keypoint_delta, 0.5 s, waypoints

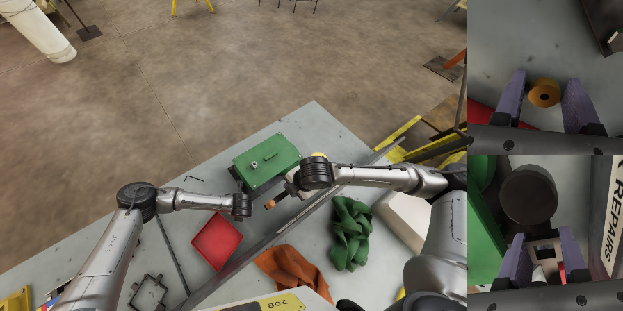R 216 569 136, 0 100 0, 54 0 -84, 32. L 27 740 74, 0 100 0, 98 0 -19, 42. Base. Camera 753, 0 90 43, 100 0 0

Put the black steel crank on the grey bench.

R502611495517500472483499525 L499500501501500500501500500 B500500500
